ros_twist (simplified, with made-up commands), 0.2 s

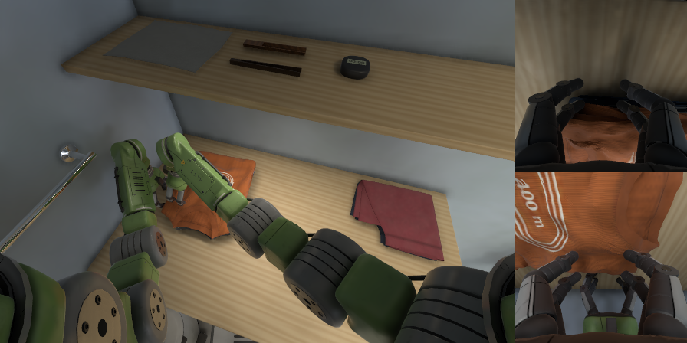R 510 274 107, 8 20 -98, -96 27 -2, 65, tips 18 -40 147, 18 41 147, -18 40 147, -18 -40 147. L 522 371 46, -2 -6 -100, 97 -26 0, 52, tips 19 34 146, 18 -34 147, -18 -33 147, -18 34 147. Base. Head 0 54. Camera 107 3 795, 58 0 -81, 0 -100 0

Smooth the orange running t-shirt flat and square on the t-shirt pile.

right_twist: {linear: {x: -0.019, y: 0.023, z: -0.002}, angular: {x: 0.02, y: 0.00, z: 0.04}}
right_gripper: {position: 0.065}
right_thumb: {thumb_x: 0.000, thumb_y: 0.000, thumb_z: 0.000}
right_index: {index_x: 0.000, index_y: 0.000, index_z: 0.000}
right_middle: {middle_x: 0.000, middle_y: 0.000, middle_z: 0.000}
right_ring: {ring_x: 0.000, ring_y: 0.000, ring_z: 0.000}
left_twist: {linear: {x: -0.003, y: -0.026, z: 0.002}, angular: {x: -0.13, y: 0.04, z: 0.00}}
left_gripper: {position: 0.052}
left_thumb: {thumb_x: 0.000, thumb_y: 0.000, thumb_z: 0.000}
left_index: {index_x: 0.000, index_y: 0.000, index_z: 0.000}
left_middle: {middle_x: 0.000, middle_y: 0.000, middle_z: 0.000}
left_ring: {ring_x: 0.000, ring_y: 0.000, ring_z: 0.000}
cmd_vel: {linear: {x: 0.000, y: 0.000}, angular: {z: 0.00}}
head: {pan: 0.00, tilt: 0.00}
